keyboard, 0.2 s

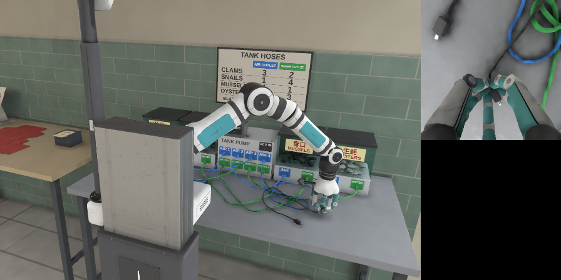R 477 721 1183, -1 100 0, 90 1 43, 11, tips 0 -12 145, 9 -3 144, 12 9 146, -12 6 145, -7 -4 144. Base. Camera 751, 1 34 94, 100 -2 0

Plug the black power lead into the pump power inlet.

> d2 f12 x11
